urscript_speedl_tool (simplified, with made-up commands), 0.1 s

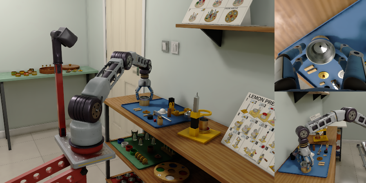R 60 570 1917, 0 100 0, 100 0 -1, 74, tips 18 -46 147, 18 44 147, -18 45 147, -18 -45 147. Base. Camera 1449, 0 26 96, 100 -1 0

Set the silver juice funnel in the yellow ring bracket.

speedl(in_tool([0.000, 0.000, 0.000, 0.00, 0.00, 0.00]), a=5)
rq_move(120)
set_thumb([0.000, 0.017, 0.000])
set_index([0.000, -0.014, 0.000])
set_middle([0.000, -0.022, 0.000])
set_ring([0.000, 0.021, 0.000])
set_base([0.000, 0.000, 0.00])
